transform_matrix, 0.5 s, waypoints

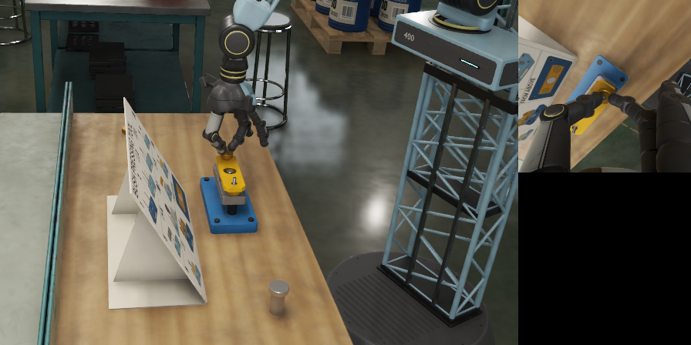R 679 -106 139, 0 0 -100, -98 -19 0, 8, tips 0 -16 172, 30 103 173, 0 16 175, -30 99 174. Camera 1528 1167 928, -52 -70 -49, -83 56 9
matrix: 0.186 -0.983 0.003 0.679 -0.983 -0.186 -0.005 -0.106 0.005 -0.002 -1.000 0.139; gripper: 0.008; thumb: 0.000 -0.016 0.172; index: 0.030 0.103 0.173; middle: 0.000 0.016 0.175; ring: -0.030 0.099 0.174

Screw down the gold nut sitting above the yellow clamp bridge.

matrix: 0.188 -0.982 0.000 0.681 -0.982 -0.188 -0.004 -0.104 0.004 0.000 -1.000 0.139; gripper: 0.000; thumb: 0.000 -0.013 0.172; index: 0.030 0.112 0.168; middle: 0.000 0.002 0.170; ring: -0.030 0.102 0.173
